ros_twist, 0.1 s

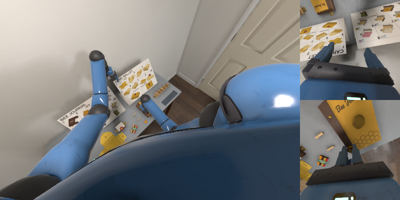R 419 -117 83, 0 0 -100, 8 -100 0, 18. L 642 81 337, 0 0 -100, 0 100 0, 94. Base. Camera 90 -23 951, 43 -17 -89, -37 -93 0

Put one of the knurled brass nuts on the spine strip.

right_twist: {linear: {x: -0.006, y: 0.005, z: -0.019}, angular: {x: 0.00, y: 0.00, z: 0.00}}
right_gripper: {position: 0.000}
left_twist: {linear: {x: 0.000, y: 0.000, z: 0.000}, angular: {x: 0.00, y: 0.00, z: 0.00}}
left_gripper: {position: 0.094}
cmd_vel: {linear: {x: 0.000, y: 0.000}, angular: {z: 0.00}}
